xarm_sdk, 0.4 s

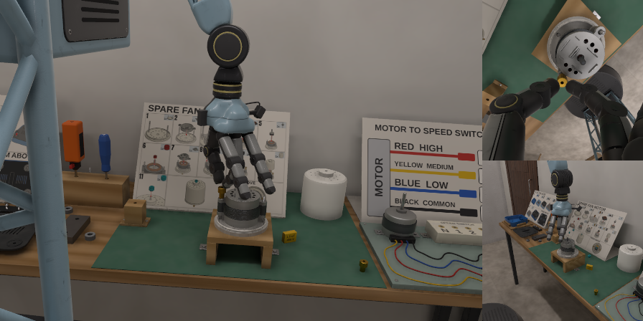R 562 -187 961, -1 -1 -100, -77 -63 1, 8, tips 0 -17 176, 30 125 157, 0 15 178, -30 124 157. Base. Camera -286 -278 1285, 95 6 -32, 9 -99 6
arm.set_servo_cartesian([561.5, -186.8, 961.5, 179.5, -0.2, -50.6])
arm.set_gripper_position(45)
arm.move_thumb(0.0, -16.6, 176.0)
arm.move_index(30.3, 124.6, 157.2)
arm.move_middle(0.0, 14.7, 178.0)
arm.move_ring(-30.3, 124.2, 157.0)
base.move(0.0, 0.0, 0.0)

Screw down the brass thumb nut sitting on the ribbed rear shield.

arm.set_servo_cartesian([561.5, -185.9, 956.4, 179.5, -0.2, -51.4])
arm.set_gripper_position(14)
arm.move_thumb(0.0, -14.6, 175.5)
arm.move_index(30.3, 124.9, 157.0)
arm.move_middle(0.0, 12.1, 177.5)
arm.move_ring(-30.3, 123.5, 157.8)
